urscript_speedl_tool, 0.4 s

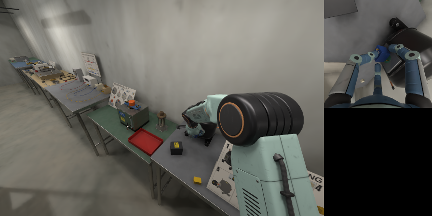R 216 569 547, 27 90 34, 56 -43 71, 39, tips 0 -8 147, 33 18 149, -33 18 149. Base. Camera 699, 0 55 84, 100 0 0

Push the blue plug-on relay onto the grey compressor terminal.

speedl(in_tool([0.000, 0.000, -0.030, 0.00, 0.00, 0.00]), a=5)
rq_move(192)
set_thumb([0.000, 0.000, 0.000])
set_index([0.000, 0.000, 0.000])
set_middle([0.000, 0.000, 0.000])
set_base([0.000, 0.000, 0.000])
